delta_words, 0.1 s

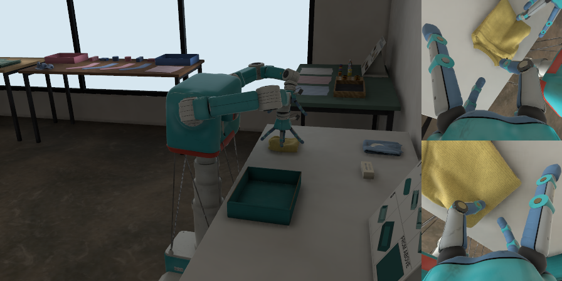R 308 731 1864, 2 100 6, -27 6 -96, 34, tips 0 -24 123, 92 0 112, 0 24 123, -96 0 109. L 365 663 2075, -16 82 -55, -22 -58 -79, 40, tips 0 26 123, 92 0 112, 0 -27 123, -96 0 108. Base. Camera 781, -1 35 94, 100 4 0

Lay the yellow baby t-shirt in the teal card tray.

R down 9 away 1 close 1t500500500i504500496m500500500r500500500 L right 0 close 1t500501500i504500496m500499500r501500501 B500500500
